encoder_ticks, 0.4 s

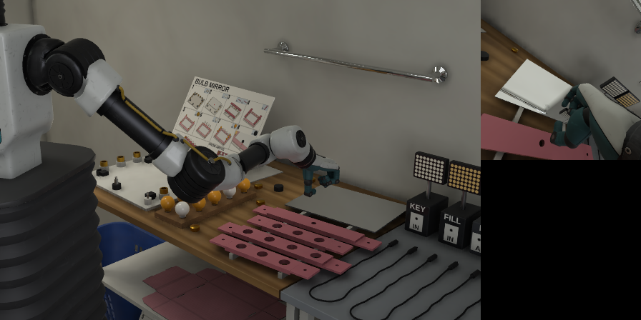R joints 9 45 77 22 -47 31, 488 -599 104, 15 -9 -99, 85 -50 17, 19, tips 17 23 106, 17 69 108, 6 44 74, -10 41 66, -21 39 60. Torso joints 399. Base. Camera -1122 -943 779, 89 31 -34, 33 -94 -1
2151,2558,2927,2303,1518,2395,19,17,23,106,17,69,108,6,44,74,-10,41,66,-21,39,60,399,0,0,2048

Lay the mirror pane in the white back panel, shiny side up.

2130,2565,2964,2287,1504,2425,19,17,24,106,17,71,108,6,44,74,-10,41,66,-21,39,60,399,17,-38,2078
